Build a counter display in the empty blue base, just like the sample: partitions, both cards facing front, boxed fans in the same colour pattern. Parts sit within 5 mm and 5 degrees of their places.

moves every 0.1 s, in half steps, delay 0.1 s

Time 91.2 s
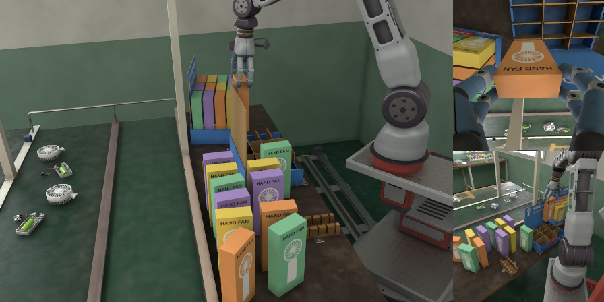C528 R509635621490599498516500401081t518451647i518548647m482548647r482451647e593537580

R496540500
R502532498
R504528496
R504528496
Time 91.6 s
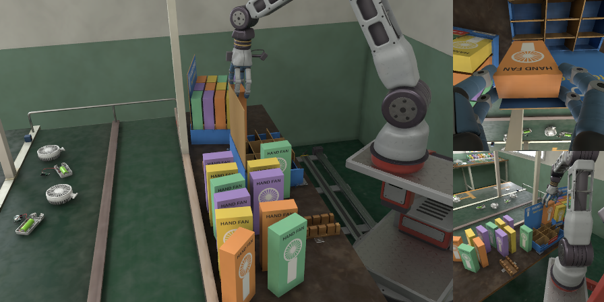C528 R508643621490599498516500401081t518451647i518548647m482548647r482451647e590539581

R502532498
R502550498
R500564500
R498568500
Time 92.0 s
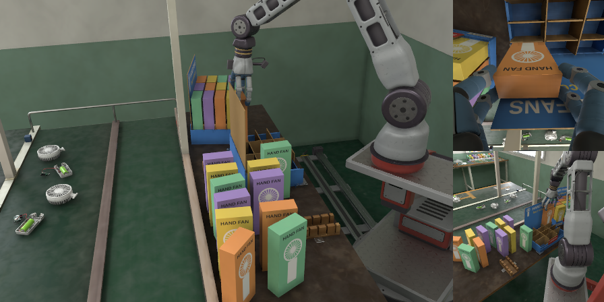C528 R509652620490599498516500401081t518451647i518548647m482548647r482451647e586541583

R498562502
R500536500
R500512500
hold
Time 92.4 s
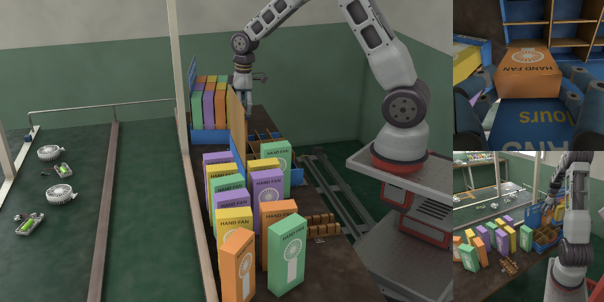C528 R509663621490599498516500401081t518451647i518548647m482548647r482451647e583544585

R500500500
hold
hold
hold
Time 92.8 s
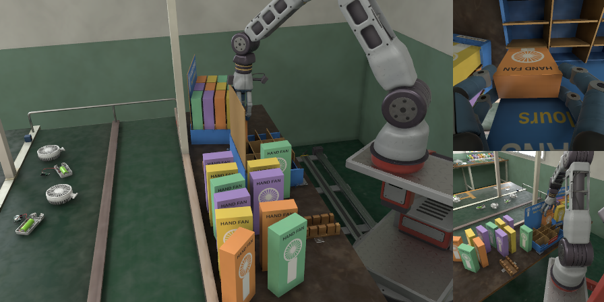C528 R509663621490599498516500401081t518451647i518548647m482548647r482451647e583544585

hold
hold
R502502500t500510500i500484499m500484499r500519499
R502504500t500504500i500494500m500494500r500507500
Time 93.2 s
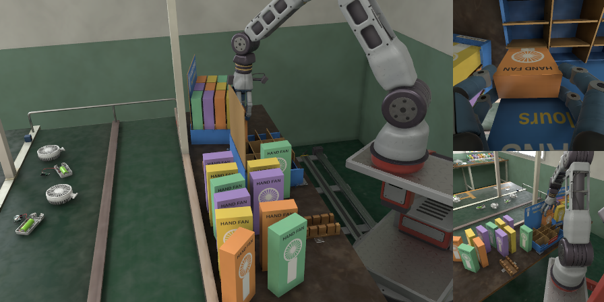C528 R509663621490599498516500401081t518451647i518548647m482548647r482451647e583544585

Rt500499500i500501500m500501500r500499500
hold
Rt500499500
Ri500500501m500500501r500499500
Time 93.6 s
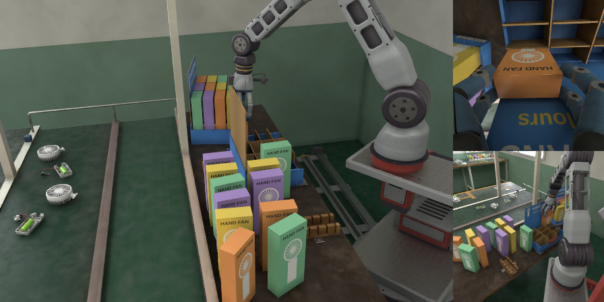C528 R509663621490599498516500401086t518449647i518550647m482550646r482449646e583544585

Rt500498500i500502500m500502500r500498500
R500496500t500494500i500506500m500506500r500494500
R502470498i500507500m500507500r500494500
R508442493500506500500t500497500i500505500m500505500r500497500
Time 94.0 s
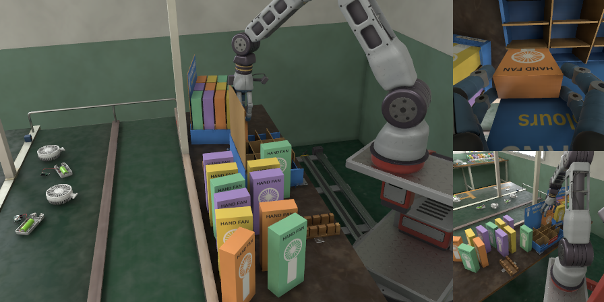C528 R509663621490599498516500401094t518444647i518554647m482554647r482445647e584543585

R525428482500518500500
R542438471500528498500
R553462462500534500500
R553488458500538500500
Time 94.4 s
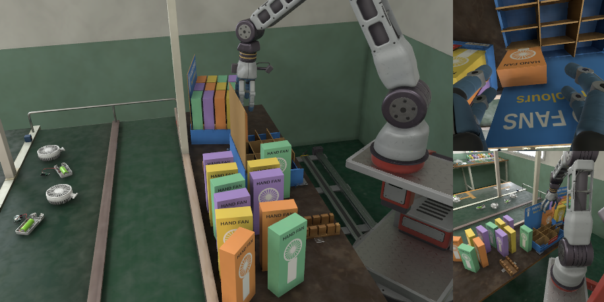C528 R515649616490599500502500400098t518443647i518557647m482557647r482443647e595536578

R548502452500540498500
R540506449500538498500
R532506443500538500500
R525506440500538500500
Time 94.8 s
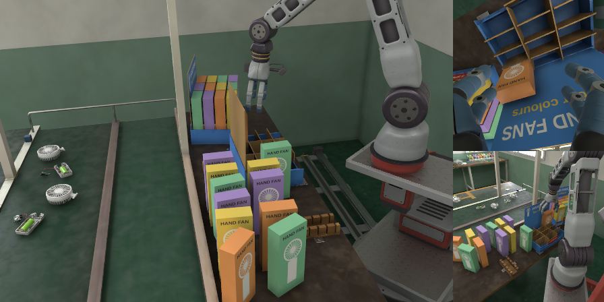C528 R525649606490599503474500403098t518443647i518557647m482557647r482443647e603532571

R521506438498540500500
R519504436498540500500
R517504432500538500500
R513506431500538500500
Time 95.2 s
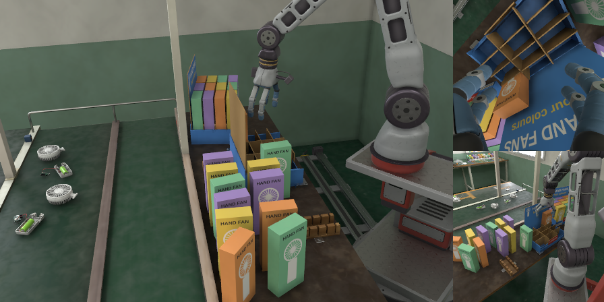C528 R529650593491599506447500415098t518443647i518557647m482557647r482443647e608530565

R509506431498540500500
R508506429498540500500
R510506429500538498500
R511506431500538498500
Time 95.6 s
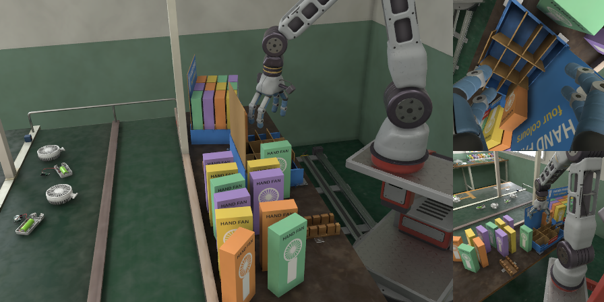C528 R531651578493599508426500433098t518443647i518557647m482557647r482443647e609529561

R509506431498540500500
R508506429498540500500
R508510429498538500500
R509514433500538500500
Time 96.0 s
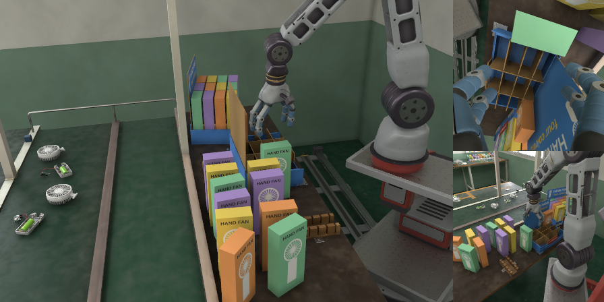C528 R533653563496599510410501456098t518443647i518557647m482557647r482443647e609529557

R508520443500532500500
R507524457498524500500
R504516478498514500500
R501506492
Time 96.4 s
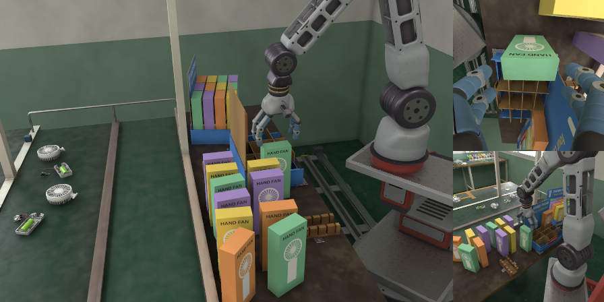C528 R535657553498599510403500476098t518443647i518557647m482557647r482443647e606530554

hold
hold
R498524500t500503500i500499500m500499500r500502500
R498546500500502500500t500506500i500496500m500496500r500505500
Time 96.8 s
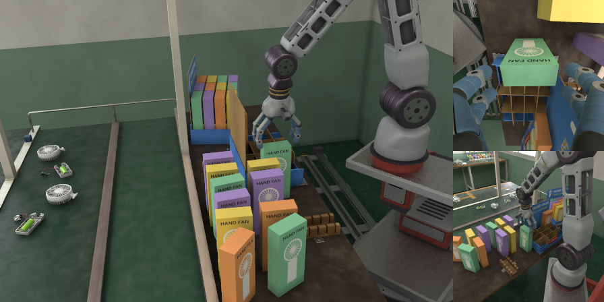C528 R535657552498599510403500477098t518443647i518557647m482557647r482443647e605530554

R500540500t500505500r500505500
R500516500i500496500m500496500r500505500
Ri500496500m500496500r500505500
Rt500501500i500496500m500496500r500505500
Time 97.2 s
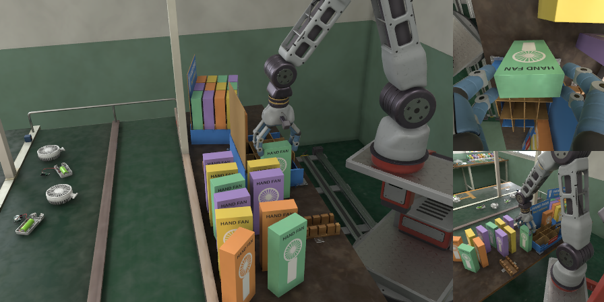C528 R535664552498599510402501478089t518448647i518553647m482553647r482449647e600532553

R500500500t500502500i500496500m500495500r500505500
Rt500503500i500501500m500501500r500501500
Rt500501500i500501500m500501500
Rt500504500i500491500m500491500r500509500
Rt500509500i500482500m500481500r500517500
Rt500515499i500477498m500476498r500524498
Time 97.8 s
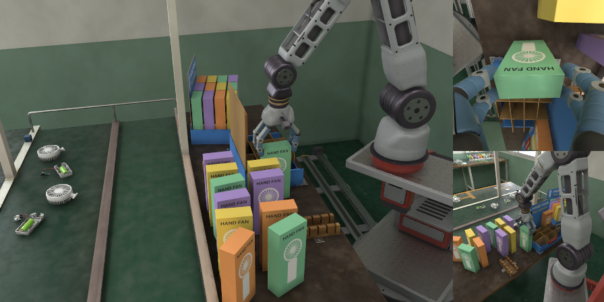C528 R535664552498599510402500478084t518450647i518550647m482550647r482451646e600532553

Rr500524498
R500496500500498500500i500480499m500479499
R500470500500494500500m500480499
R498442502500488500500
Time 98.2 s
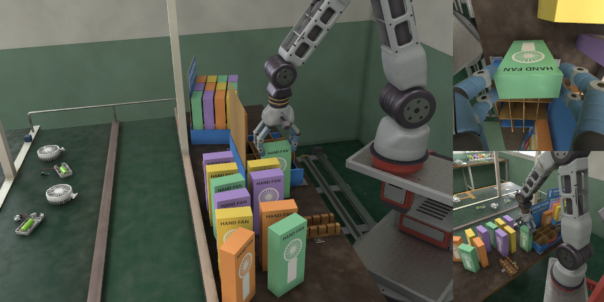C528 R535662552498599510403501476081t518451646i518548647m482549647r482452646e602531554

R496422506500478500500
R495420508500468500500
R495424508500462500500
R495434508500462500500
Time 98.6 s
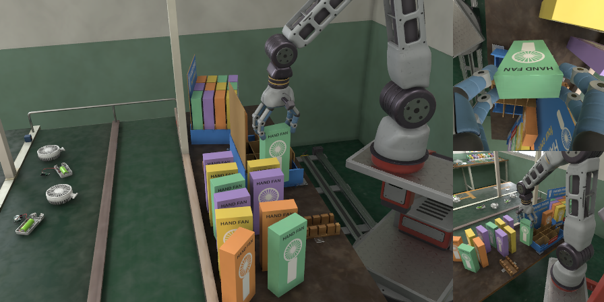C528 R534646554496599509410500456081t518452646i518549647m482549647r482452646e614528555

R493440509500462500500
R493444509500462500500
R493448509500462500500
R493452511500462500500
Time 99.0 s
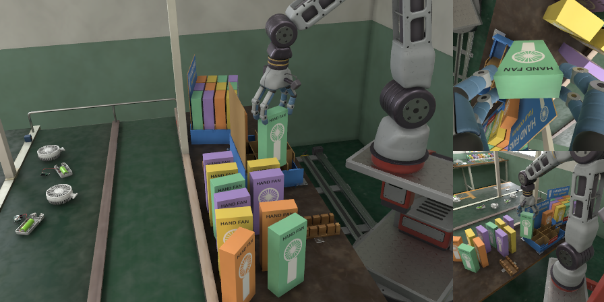C528 R532634555493599508425500433081t518452646i518549647m482549647r482452646e621527556

R491458513500462500500
R491462515500462500500
R489466515500462500500
R487470517500462500500
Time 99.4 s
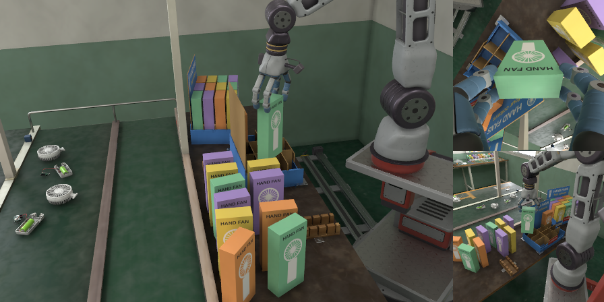C528 R531626558491599505447500415081t518452646i518549647m482549647r482452646e624527557

R485478519500464500500
R484484523500464500500
R482494525500462500500
R480502528500462500500
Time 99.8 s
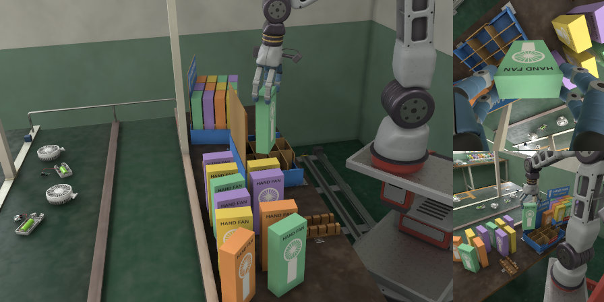C528 R527623563490600502471499404081t518452646i518549647m482549647r482452646e623527558

R476510532502462500500
R475518534502462500500
R475524536500462500500
R475526536500464500500
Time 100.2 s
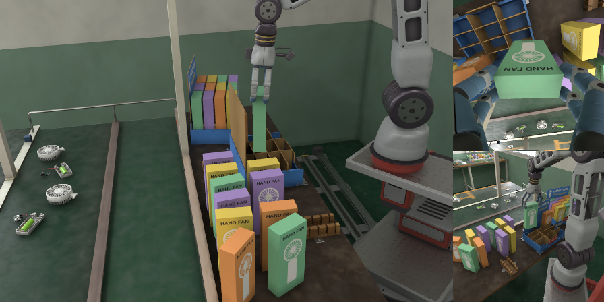C528 R522626570490600500499500400081t518452646i518549647m482549647r482452646e616528559

R478530530500470502500
R484530521500476502500
R493518513500486500500
hold
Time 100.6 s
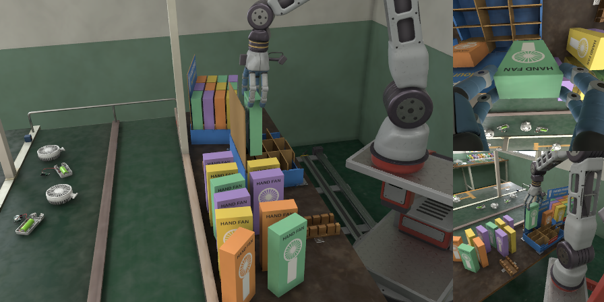C528 R518632575490599498517499401081t518452646i518549647m482549647r482452646e610529561

R500498500
hold
R500500500
hold
R496512498
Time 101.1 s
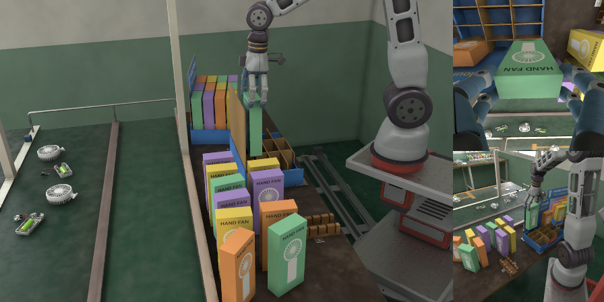C528 R518632575490599498517499401081t518452646i518549647m482549647r482452646e610529561

R488534497
R484548495
R492546499
R498536502
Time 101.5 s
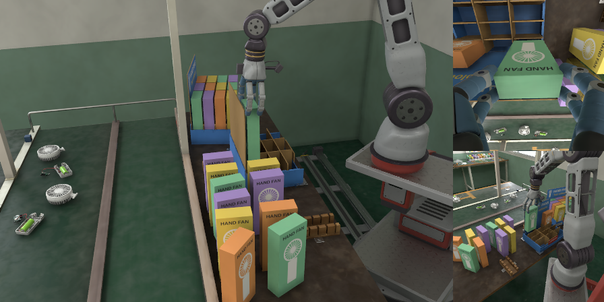C528 R516640574491600498517499401081t518452646i518549647m482549647r482452646e604531562

R502530504
R502528504
R502528504
R502540504
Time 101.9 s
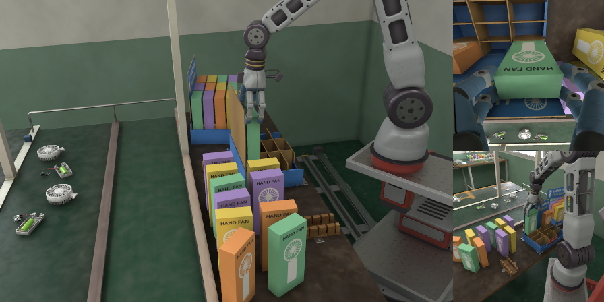C528 R516646575490600498517499401081t518452646i518549647m482549647r482452646e601532563

R502558502
R500570498
R498568496
R498548498
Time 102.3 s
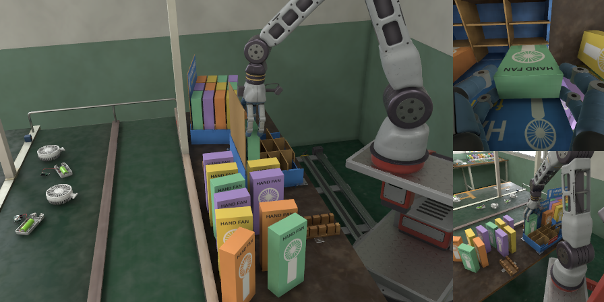C528 R516660575490600498517499401081t518452646i518549647m482549647r482452646e593535564

R500522500
hold
hold
hold
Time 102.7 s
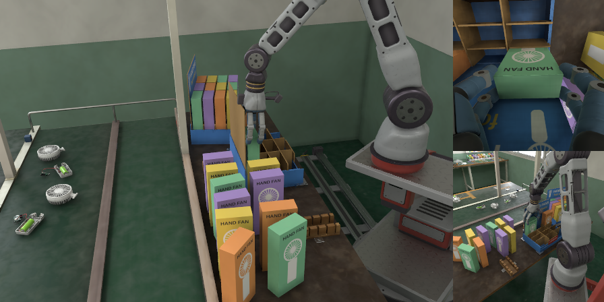C528 R516663575490599498517499401081t518452646i518549647m482549647r482452646e592535565

hold
hold
R500500500t500512500i500481499m500481499r500522498
R500502500t500506500i500491500m500491500r500511500
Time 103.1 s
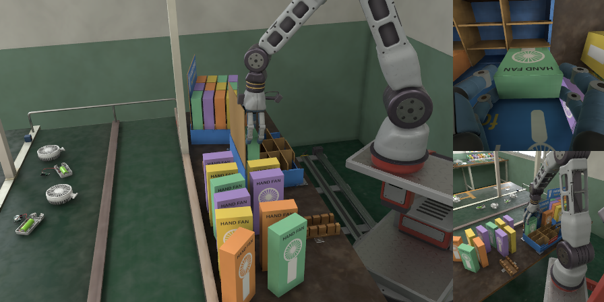C528 R516663575490599498517500401081t518451646i518549647m482549647r482452646e592535565

R500504500t500500499i500500501m500500501r500500501
Rt500499500i500501500m500501500r500499500
hold
Rt500500501i500500499m500500499r500500499
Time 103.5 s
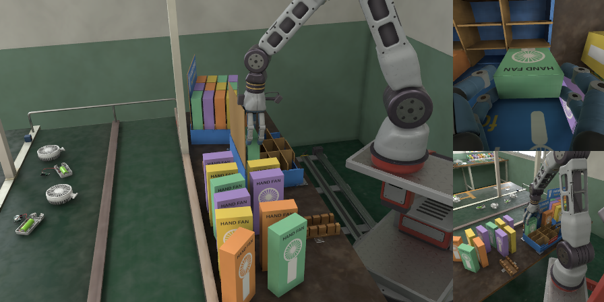C528 R516663575490599498517499401086t518449646i518551647m482551647r482450647e591535565

R500502500t500499500r500499500
Rt500495500i500504500m500504500r500495500
R500496498t500492499i500507500m500507500r500492500
R500468496500504500500t500495500r500495500
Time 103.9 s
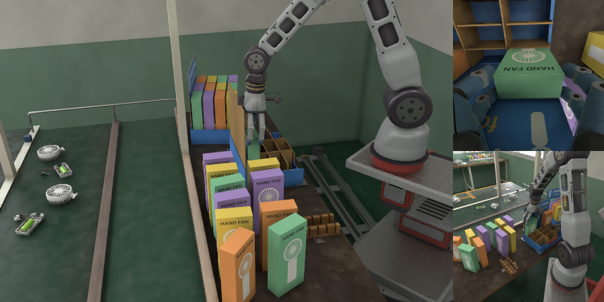C528 R516663575490600498517499401095t518444646i518555647m482555647r482445647e591535565

R501442490500510500500i500502500m500502500
R504440476500522498500
R505460463498532498500t500501500
R505480458498538498500
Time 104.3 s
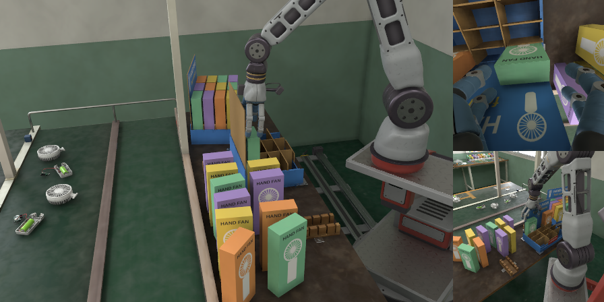C528 R517653570491600499502499400099t518443646i518557646m482557646r482443646e599532562

R505494458498540496500
R505502458498540496500
R505502458498540498500
R507502457498540498500
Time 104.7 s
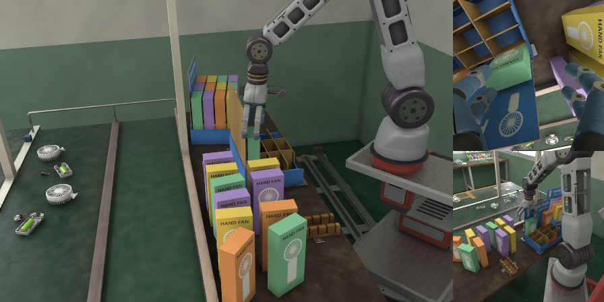C528 R518652561492600500473498404098t518443646i518557647m482557646r482443646e600532558

R507502457498540496500
R507502457498540496500
R505502458498538498500
R505502458498538498500
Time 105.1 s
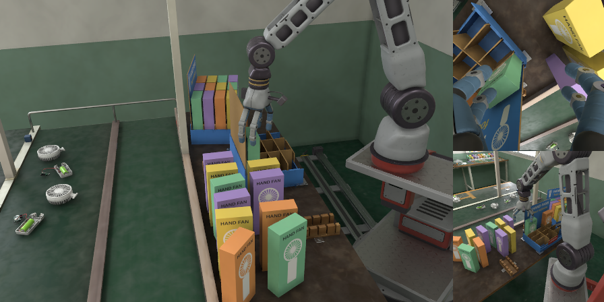C528 R520652552494600501447498415098t518443646i518557647m482557646r482443646e599532556

R505502458498540498500
R505502458498540498500
R507502457498540498500
R507502457498540496500
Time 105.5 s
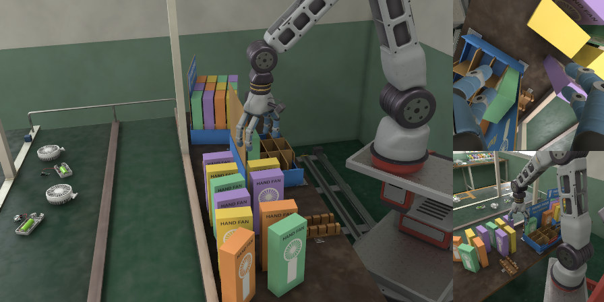C528 R521653543496600502425498434098t518443646i518557647m482557646r482443646e599532553

R505502458498540496500
R505504458498538498500
R507504457498538498500
R507508457498540498500
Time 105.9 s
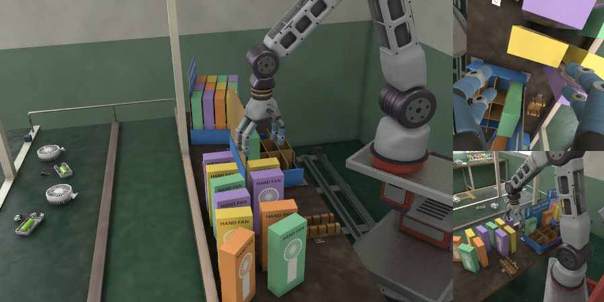C528 R522653534498600501409499458098t518443646i518557647m482557646r482443646e598533550

R505510459498538498500
R503516466498532498500
R504520474498526498500
R503514484
